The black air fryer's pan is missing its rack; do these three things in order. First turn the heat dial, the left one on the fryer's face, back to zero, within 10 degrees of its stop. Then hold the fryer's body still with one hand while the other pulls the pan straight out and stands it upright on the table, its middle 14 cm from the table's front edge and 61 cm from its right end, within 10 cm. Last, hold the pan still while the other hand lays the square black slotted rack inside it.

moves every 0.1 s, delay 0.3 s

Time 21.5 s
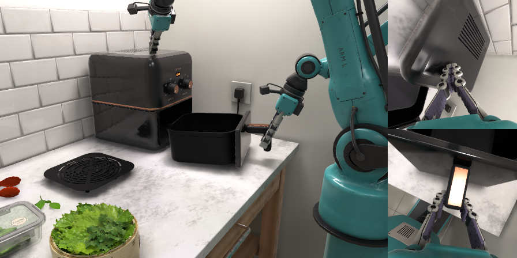C519 R558589487462592509522500597032e659471459 L466523525476575561473434570000e562476417

R482497479500479501500
R479498479500479500500
R477498479500479500500
R476498479500479500500
R476498479500479500500
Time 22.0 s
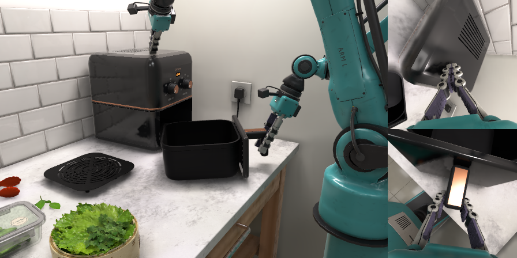C519 R551589477461592496489500599032e654470461 L466523525476575561473434570000e562476417

R474499479500480501500
R471499478500480501500
R468500477500481501500
R466502477500482500500
R466504478500484500500
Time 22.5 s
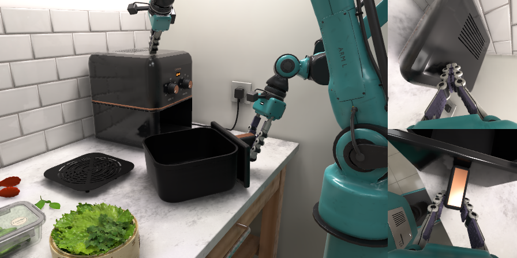C519 R539590467464592484458500591032e640470464 L466523525476575561473434570000e562476417

R471506482500487499500
R477507486501491499500
R486507491501494499500
R493507495501497498500
R498505499
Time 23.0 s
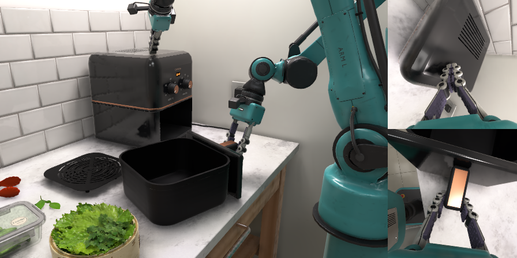C519 R525593458470592477438500579032e623472465 L466523525476575561473434570000e562476417

R499505500
hold
hold
hold
L499504501
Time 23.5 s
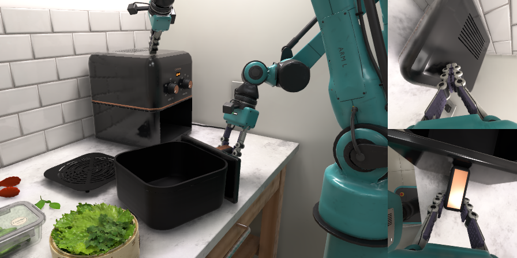C519 R523594457471593476436500577032e620473466 L466523525476575561473434570000e562476417

L499499500
L499491496
L500483489499501500526
L502479474500502500500
L504481460501504500500
L503488448502505501500
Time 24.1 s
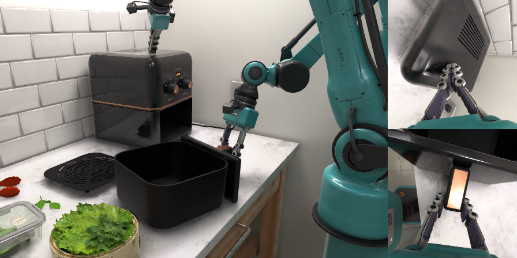C519 R523595457471593476436500577032e620473465 L465520524477576560473435571000e562476416

L502495441502505501500
L500503440501505500500
L497509442501504500500
R501502499 L492519446501504500500
L488528450501504500500
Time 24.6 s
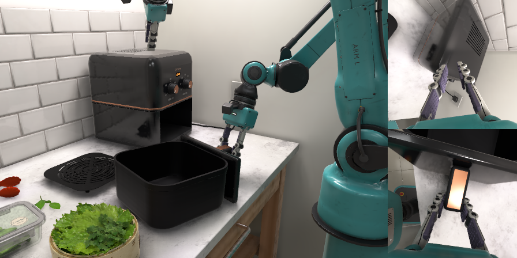C519 R523595457471593476436500577032e620473465 L466516502481575564478433571026e570472406

L484535453500503500500
L481539455500503500500
L481541456500503500500
L481541457500503500500
L481541456500503500500
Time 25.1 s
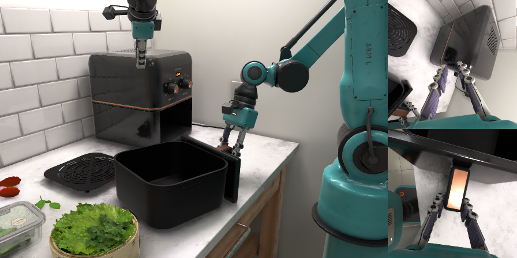C519 R523595457472593476436500577032e620473465 L460529479484573566483432571026e571471401

L481540456500503500500
L480540456500503501500
L481540457500503501500
L481541457500503500500
L481541457500503500500
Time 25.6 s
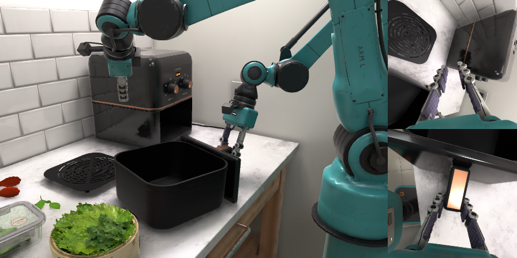C519 R523595457472593476436500577032e620473465 L451549459487572569487430570026e560474400

L480541457
L481540456499503500500
L481540456500503500500
L481540457500503500500
L483537461500502500500
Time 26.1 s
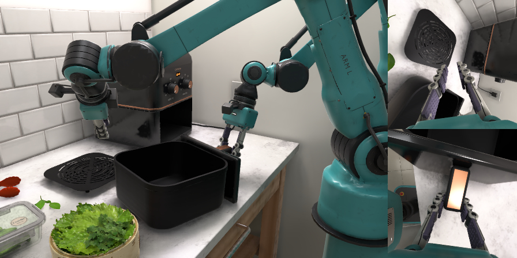C519 R523595457472593476436500577032e620473465 L442569439490571570490429570026e544480395

L485531466500502500500
L489522475
L493514483499501500500
L497507492
hold
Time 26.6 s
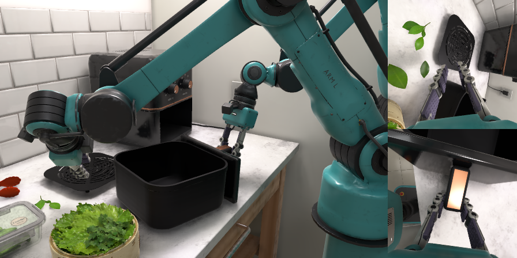C519 R523594457472593477436500577032e620473465 L434585421493570571493428569026e529491388

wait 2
L501498500
hold
L502498500
L502498501
hold
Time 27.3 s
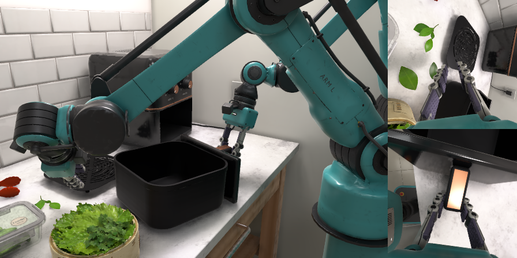C519 R523595457472593476436500577032e620473465 L433587419493571570493429570026e527493387

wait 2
L501502502
R501501499501500499500 L501507504
R501499499 L501515508
R500498499502500498500 L501522511500501500500
R500497499 L502523514
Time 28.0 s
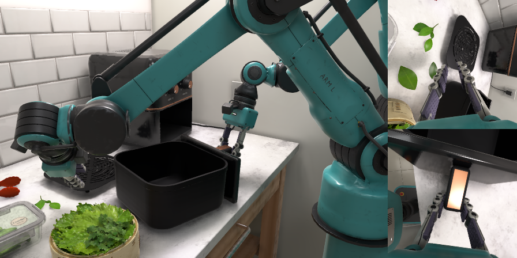C519 R523595457472593476436500577032e620473465 L433588420493571570493429570026e527493388

R501496499502500498500 L502520515
R501496499 L501512515
L501506513
L501501510
L501499507
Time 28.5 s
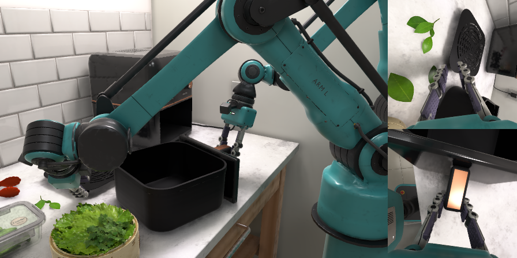C519 R522594456475594479436500577032e620473465 L433598426494570571494429570026e523497389

hold
L501498502
hold
L501498500500500501474
hold
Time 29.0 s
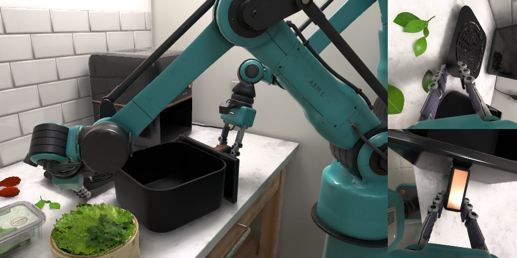C519 R522594456475594479436500577032e620473465 L433599429494571570494429570026e522497391

hold
L502498500500500500500
hold
hold
hold
